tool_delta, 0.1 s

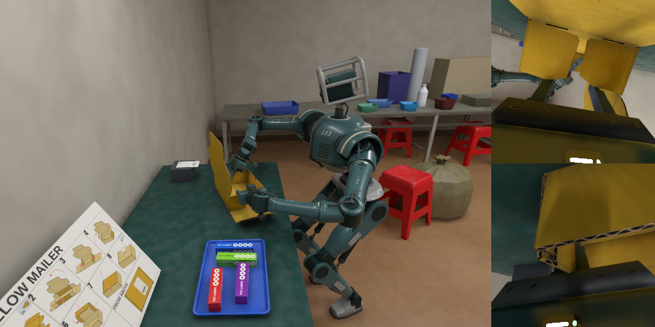R -113 638 1291, -54 82 -19, 34 0 -94, 9. L -19 590 1080, -26 26 93, -96 1 -27, 63. Base. Camera 672, -1 39 92, 100 4 0

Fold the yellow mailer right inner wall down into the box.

R513501520499501500499 L508502503500501499501 B500500500
